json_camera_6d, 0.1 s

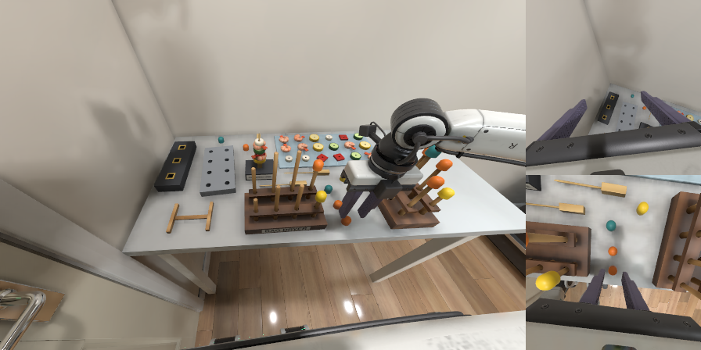R 236 97 459, 0 68 74, 100 -1 1, 40. L -216 -341 280, -30 20 93, 85 -38 36, 128. Camera 459, 0 -68 -74
{"right": {"position": [0.236, 0.097, 0.459], "rotation": [-0.016, -0.737, 0.676, 1.000, -0.013, 0.009], "gripper": 0.040}, "left": {"position": [-0.216, -0.341, 0.280], "rotation": [-0.429, -0.902, 0.050, 0.851, -0.385, 0.356], "gripper": 0.128}}

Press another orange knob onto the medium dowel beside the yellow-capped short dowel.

{"right": {"position": [0.236, 0.097, 0.460], "rotation": [-0.016, -0.739, 0.673, 1.000, -0.013, 0.009], "gripper": 0.040}, "left": {"position": [-0.216, -0.341, 0.280], "rotation": [-0.429, -0.902, 0.050, 0.851, -0.385, 0.356], "gripper": 0.128}}
